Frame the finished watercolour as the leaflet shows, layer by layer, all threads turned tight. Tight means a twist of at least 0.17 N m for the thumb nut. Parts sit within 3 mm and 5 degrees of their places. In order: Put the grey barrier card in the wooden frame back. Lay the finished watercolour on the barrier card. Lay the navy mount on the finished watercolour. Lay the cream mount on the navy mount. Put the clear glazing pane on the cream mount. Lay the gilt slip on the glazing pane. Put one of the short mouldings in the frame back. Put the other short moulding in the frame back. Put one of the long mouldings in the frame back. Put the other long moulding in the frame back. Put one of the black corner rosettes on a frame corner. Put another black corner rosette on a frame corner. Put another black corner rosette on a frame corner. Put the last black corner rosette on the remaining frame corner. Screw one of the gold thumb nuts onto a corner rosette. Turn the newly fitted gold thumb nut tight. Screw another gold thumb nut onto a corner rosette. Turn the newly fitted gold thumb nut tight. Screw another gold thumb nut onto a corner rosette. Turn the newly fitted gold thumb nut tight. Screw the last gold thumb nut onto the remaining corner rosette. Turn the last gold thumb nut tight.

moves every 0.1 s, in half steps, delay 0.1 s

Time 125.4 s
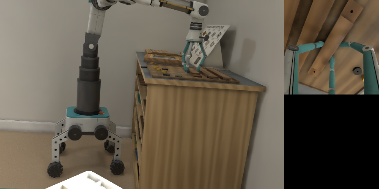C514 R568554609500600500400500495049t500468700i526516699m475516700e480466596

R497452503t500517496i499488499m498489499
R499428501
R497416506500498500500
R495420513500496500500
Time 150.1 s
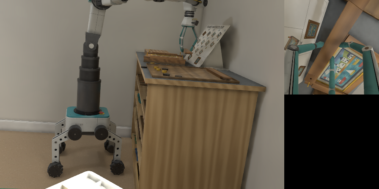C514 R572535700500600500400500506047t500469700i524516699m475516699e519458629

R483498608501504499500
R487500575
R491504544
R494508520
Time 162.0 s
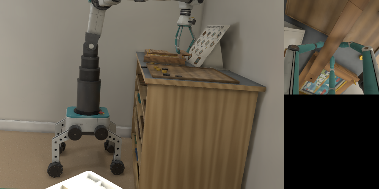C514 R560535665501600500400501502047t500469700i524516700m475516700e494462604

R415496612
R415498612500504503500e536488527
R414496613501504501500e543484537
R414496613501504501500
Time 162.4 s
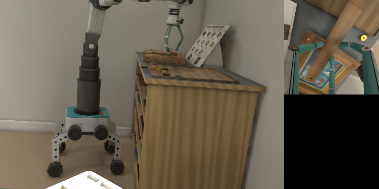C514 R546535684501600500400501504047t500469700i524516700m475516700e499461608

R414496613501504501500
R414498610
R415498612500504500500e564484569
R415498612500504500500e567482577
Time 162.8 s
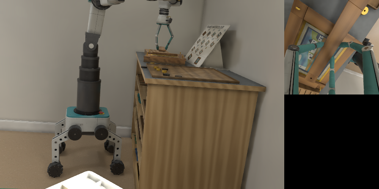C514 R532535703500600500400500506047t500469700i524516700m475516700e508458616

R417496610e566478586
R423498599501504501500e558484583
R435498583
R454502556
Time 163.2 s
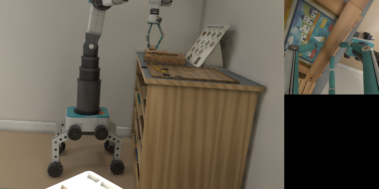C514 R519535721501600499400501508047t500469700i524516700m475516700e520454631

R473506533
R487510515
R493512507
R496510504
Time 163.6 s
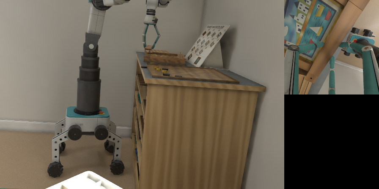C514 R515537726500600500400500509047t500469700i524516700m475516700e525454639

R497508503
hold
hold
hold
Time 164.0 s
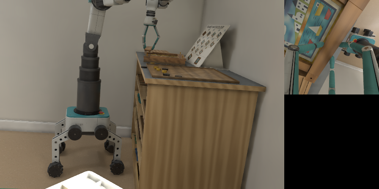C514 R514538727500600500400500509047t500469700i524516700m475516700e525455640

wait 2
R497498503
R497500503499502499500
R497504503
R497510503
R499512501
R499512501
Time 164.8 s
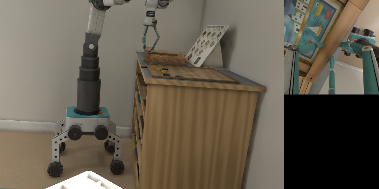C514 R514539727500600500400500509047t500469700i524516700m475516700e526455640

R499510501
R497508503
R497506503
R499506501
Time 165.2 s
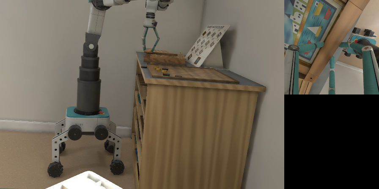C514 R515542727500600500400500510047t500469700i524516700m475516700e526456640

R497508500
R496510501
R496510501
R496510501
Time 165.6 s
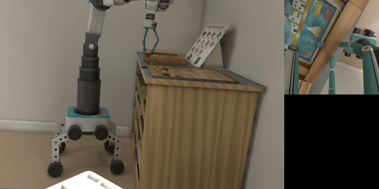C514 R514543727500600500400501510047t500469700i524516700m475516700e526457641

R497512503
R497512503
R497512503
R497512500
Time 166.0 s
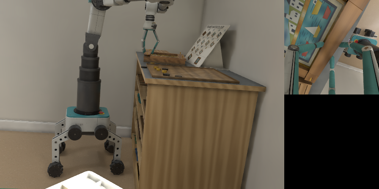C514 R514546727500600500400501510047t500469700i525516700m475516700e527459641

R497512500
R497512500
R497514503
R499496501
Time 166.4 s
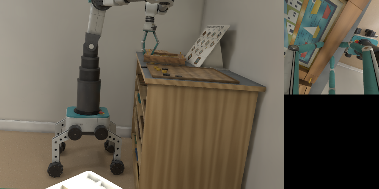C514 R514548727501600500400501510047t500469700i524516700m475516700e527460641

Rt500504499i502497500m499497499
R499494501t500506498i503496500m497496499
Rt500509498i504495500m497494499
Rt500513497i504493499m497492499
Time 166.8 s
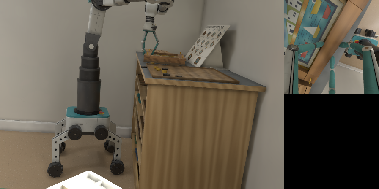C514 R514548727501600500400501510048t500468700i525516700m475517699e527460641

Rt500516497i504491499m497490499
Rt500511498i501495500m499495500
Rt500502500i500499500m500499500
Rt500499500i500501500m500501500
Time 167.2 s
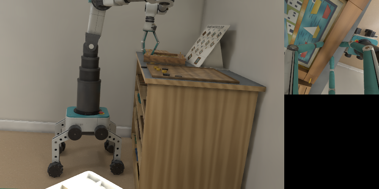C514 R514547727500600500400501510049t500468700i526516700m474516699e527460641

Rt500498500i501501500m499501500
Rt500498500i502501500m498501500
Rt500498500i503501500m497501500
Rt500494500i507503500m493503500
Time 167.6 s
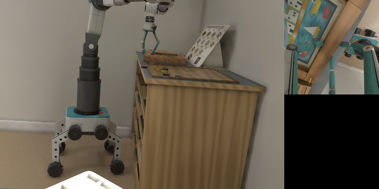C514 R514547727501600500400501510053t500465700i527518700m473518699e527460641

Rt500495500m494502500
Ri505501500m495501500
hold
R497492500
R497474500
